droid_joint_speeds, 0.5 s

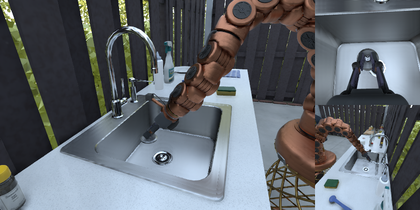R joints -34 11 16 29 -123 12 -60, 648 194 889, 67 0 -74, 0 -100 0, 19. Torso joints 570. Camera 376 699 1261, 38 -83 -41, -92 -39 -5

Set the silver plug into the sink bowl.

[0.14, 0.07, 0.25, 0.11, -0.85, 0.16, 0.38, 0.99, 0.000]
